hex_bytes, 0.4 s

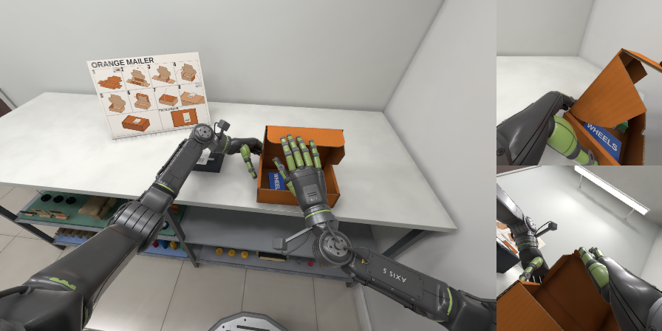R 118 408 378, -7 42 91, -23 -89 39, 24, tips 55 104 75, 27 146 92, 5 141 114, -16 132 110, -40 123 85. L 54 478 467, 65 59 -48, -60 0 -80, 96, tips 15 13 123, 23 -101 126, 3 -108 125, -13 -108 121, -28 -105 101. Base. Head 7 46. Camera 1337, 0 72 70, 100 0 0

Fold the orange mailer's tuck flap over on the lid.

8028017F2800800800BF98008008008027DE8457EF8467C87F583E7DC8008008008098098008008008000008008008007F87927DE800800800800800800800800800800800800800800
